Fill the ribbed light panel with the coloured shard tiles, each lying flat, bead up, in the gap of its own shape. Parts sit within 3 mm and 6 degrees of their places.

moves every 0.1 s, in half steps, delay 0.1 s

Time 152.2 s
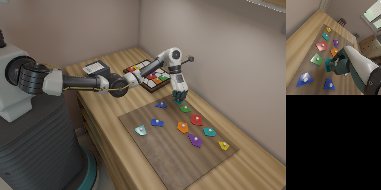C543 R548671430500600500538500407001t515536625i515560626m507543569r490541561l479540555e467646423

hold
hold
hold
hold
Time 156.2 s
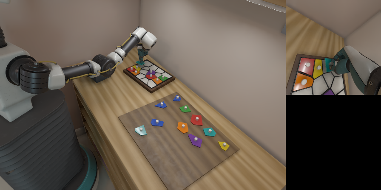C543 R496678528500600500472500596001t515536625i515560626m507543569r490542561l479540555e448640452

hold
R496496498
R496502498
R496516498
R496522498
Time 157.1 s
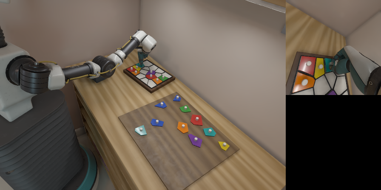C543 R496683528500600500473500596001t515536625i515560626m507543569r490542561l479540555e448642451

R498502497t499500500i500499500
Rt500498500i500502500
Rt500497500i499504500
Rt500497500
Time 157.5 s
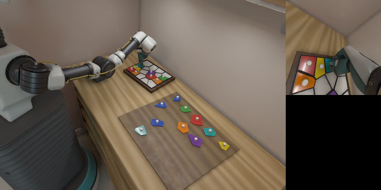C543 R497684528500600500473500596004t515534625i515562626m507543569r490542561l479540555e448642451

R496496498t500497500i500501500m500500501r500500501l500500501
Rt500497500
Rt500499500i500499500m500500502r500500502l500500502
Rm500500502r500500502
Rm499500502r500500502l500500502
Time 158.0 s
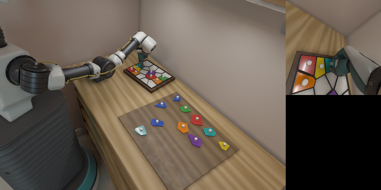C543 R497684528500600500473500596008t515531625i515563626m507543571r490541563l478540557e448642451

R495496497i500499500m499500502r500500502
Rm500500502
Rm500500502r500499501l500500501
Rr500499501
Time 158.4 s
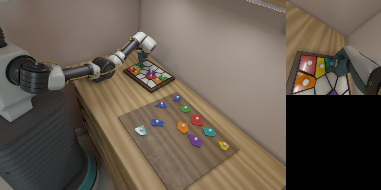C543 R496684527500600500473500596007t515531625i515562626m506543573r490541565l478540559e448643451

hold
R496494498t501497499i500503499l501499501
R496480498i500503500
R499466496500502500500m500500501
R512460480500512500500t500499500
R528466461500524500500
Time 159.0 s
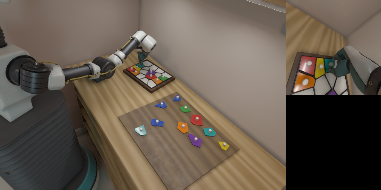C543 R497680527500600500474500596011t515528624i515565626m506543574r490540566l479539559e448643451

R548478434500540500500
R560484415500552500500
R566492400500560500500
R564494394500562500500
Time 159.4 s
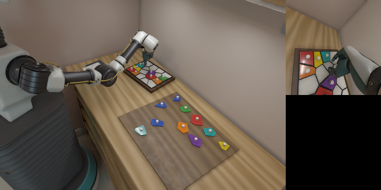C543 R505677516500600501496500600012t515528624i515565626m506543574r490540566l479539559e451652443

R559496390500562500500
R552496388498560501500
R547498384498558501500
R543498383500558500500
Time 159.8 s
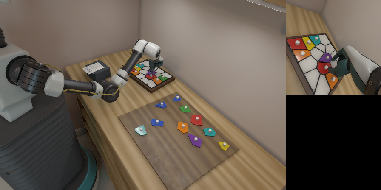C543 R517677495500600501537499593012t515528624i515565626m506543574r490540566l479539559e455663427

R535498383499558498500
R528496381499558498500
R522496379498556501500
R518496377498556501500
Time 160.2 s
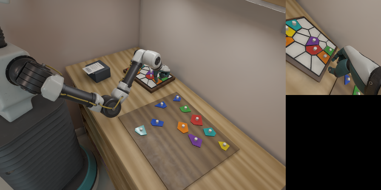C543 R525677472501600500570499572012t515528624i515565626m506543574r490540566l479539559e459669406

R512498376500556500500
R506500381500554500500
R498508400500544500500
R495516422500536500500
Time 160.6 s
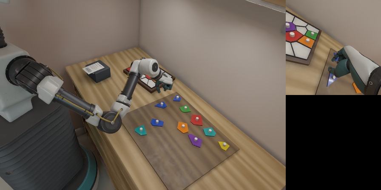C543 R528677446501600500592499538012t515528624i515565626m506543574r490540566l479539559e463662373

R495524448500524500500
R495526468501516502500
R496520485
R496510495
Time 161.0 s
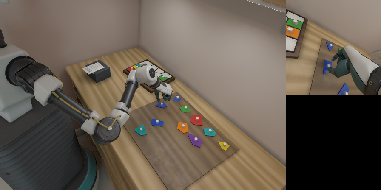C543 R527683437500600501597500524012t515528624i515565626m506543574r490540566l479539559e463656362

hold
hold
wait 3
R500496500
R501496502
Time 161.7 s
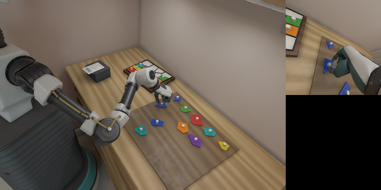C543 R527684436500600501597500523012t515528624i515565626m506543574r490540566l479539559e463656362

hold
hold
hold
R496510501
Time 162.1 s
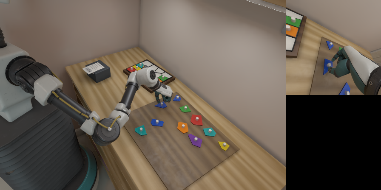C543 R528684436500600501597500523012t515528624i515565626m506543574r490540566l479539559e463657363

R497520502497500500500t499505500i500494500
R497522502
R498514501t500504500i501493499
Rt501504500i501493499
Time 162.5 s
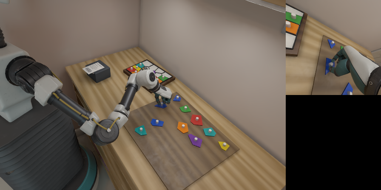C543 R528687437500600499597500523005t515532624i515560626m506543574r490540566l479539559e461661365

Rt500504500
Rt500502499i500498499m500500499
R497498500t500504499i500497499m500500497r500500498l500500498
Rt501506499i501495499r500500497
Rm500500497l500500497
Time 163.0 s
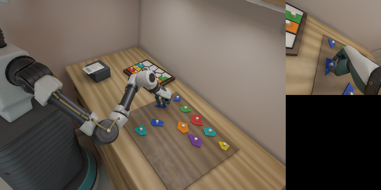C543 R528688437500600500597500523003t515533624i516558626m506543572r490540564l479539558e461662365

Rm500500497r500500497
R497492500
R497480500t500505498m500500498r500501498l500501499
R495460507502494499500
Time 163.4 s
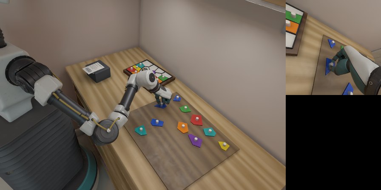C543 R527688437500600499597500523002t515533625i516558626m506543569r490540561l479539556e461661365

R491438517502484499500
R483432534500468500500
R474444551500452500500
R467464564500440500500
